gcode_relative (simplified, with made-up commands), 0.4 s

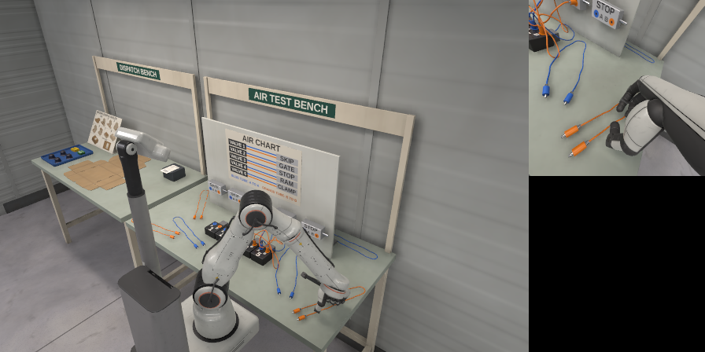R 439 -224 881, -11 24 -96, 99 16 -7, 14, tips 24 41 154, 25 92 157, 9 62 105, -14 57 94, -30 56 85. Base. Camera -537 -763 2063, 67 57 -46, 64 -77 -2

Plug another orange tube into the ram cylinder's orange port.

G91 G1 X-45.8 Y0.7 Z-4.1 A5.0 B-1.8 C13.3 S14.5
